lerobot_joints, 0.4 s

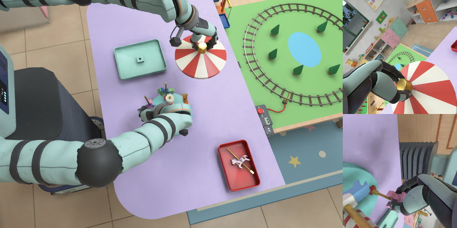R joints 104 44 -126 77 -28 76 -32, 491 -105 109, 17 67 -73, -98 2 -20, 10, tips 13 27 104, 18 49 105, 3 50 105. L joints 98 14 -48 44 75 -92 67, 683 -20 292, 0 0 -100, -100 9 0, 23, tips 13 -21 104, 18 -57 105, 4 -56 105. Torso joints 240. Base. Camera 473 -442 934, 9 34 -94, 97 -25 1
{"right_j1.pos": 104.3, "right_j2.pos": 44.0, "right_j3.pos": -125.9, "right_j4.pos": 76.5, "right_j5.pos": -28.4, "right_j6.pos": 76.1, "right_j7.pos": -32.0, "right_grip.pos": 12, "right_thumb_x.pos": 12.9, "right_thumb_y.pos": 27.1, "right_thumb_z.pos": 103.9, "right_index_x.pos": 18.3, "right_index_y.pos": 49.2, "right_index_z.pos": 104.7, "right_middle_x.pos": 3.3, "right_middle_y.pos": 49.9, "right_middle_z.pos": 104.9, "left_j1.pos": 97.6, "left_j2.pos": 14.4, "left_j3.pos": -48.2, "left_j4.pos": 43.6, "left_j5.pos": 74.7, "left_j6.pos": -92.1, "left_j7.pos": 67.1, "left_grip.pos": 28, "left_thumb_x.pos": 13.3, "left_thumb_y.pos": -20.9, "left_thumb_z.pos": 104.3, "left_index_x.pos": 18.1, "left_index_y.pos": -56.7, "left_index_z.pos": 105.0, "left_middle_x.pos": 3.8, "left_middle_y.pos": -55.6, "left_middle_z.pos": 104.7, "t1.pos": 240.2, "forward.pos": 0.0, "left.pos": 0.0, "turn_left.pos": 0.0}

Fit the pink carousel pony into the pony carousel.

{"right_j1.pos": 104.1, "right_j2.pos": 43.9, "right_j3.pos": -125.7, "right_j4.pos": 77.5, "right_j5.pos": -28.0, "right_j6.pos": 74.6, "right_j7.pos": -31.3, "right_grip.pos": 0, "right_thumb_x.pos": 14.0, "right_thumb_y.pos": 36.8, "right_thumb_z.pos": 101.0, "right_index_x.pos": 17.8, "right_index_y.pos": 43.5, "right_index_z.pos": 102.7, "right_middle_x.pos": 3.4, "right_middle_y.pos": 46.8, "right_middle_z.pos": 103.7, "left_j1.pos": 97.6, "left_j2.pos": 14.4, "left_j3.pos": -48.1, "left_j4.pos": 43.6, "left_j5.pos": 74.8, "left_j6.pos": -92.1, "left_j7.pos": 67.1, "left_grip.pos": 10, "left_thumb_x.pos": 14.9, "left_thumb_y.pos": -35.9, "left_thumb_z.pos": 100.3, "left_index_x.pos": 17.0, "left_index_y.pos": -45.8, "left_index_z.pos": 101.4, "left_middle_x.pos": 3.6, "left_middle_y.pos": -51.2, "left_middle_z.pos": 103.0, "t1.pos": 240.3, "forward.pos": -0.1, "left.pos": 0.0, "turn_left.pos": 0.0}
